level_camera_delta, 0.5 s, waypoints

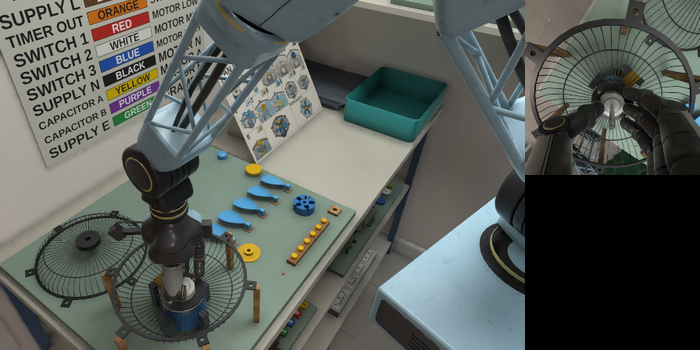R -140 636 475, 0 100 0, -4 0 100, 30, tips 0 -26 174, 30 26 178, 0 28 178, -30 26 178. Base. Camera 763, 1 63 78, 100 -2 0

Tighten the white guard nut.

R499504499501615500501t500497501i500500500m500497499r500500500 B500500500
